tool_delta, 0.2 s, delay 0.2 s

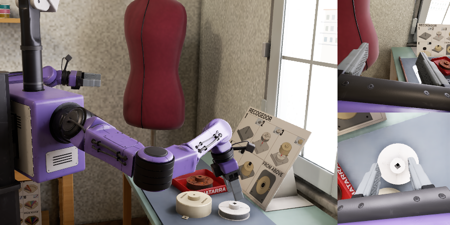R 223 532 1222, 33 94 7, 20 0 -98, 54. L -307 268 1801, 98 7 16, 15 12 -98, 94. Base. Camera 1313, 1 22 98, 100 -2 0

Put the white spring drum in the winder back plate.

R497505508497500508501 L500500500 B500500500
